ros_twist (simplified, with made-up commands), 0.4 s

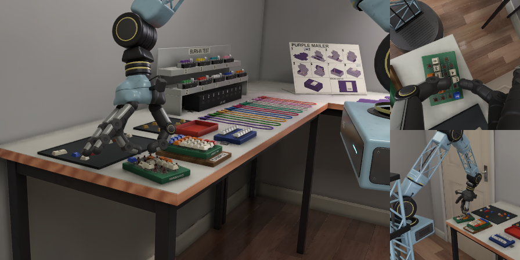R 603 4 50, -20 28 -94, 68 73 7, 15, tips 0 -20 158, 30 125 157, 0 18 160, -30 125 157. Camera 286 900 340, 21 -95 -24, -97 -23 4

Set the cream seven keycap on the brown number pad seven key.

twist: {linear: {x: 0.000, y: 0.002, z: 0.003}, angular: {x: -0.17, y: -0.08, z: -0.68}}
gripper: {position: 0.015}
thumb: {thumb_x: 0.000, thumb_y: 0.000, thumb_z: 0.000}
index: {index_x: 0.000, index_y: 0.000, index_z: 0.000}
middle: {middle_x: 0.000, middle_y: 0.000, middle_z: 0.000}
ring: {ring_x: 0.000, ring_y: 0.000, ring_z: 0.000}
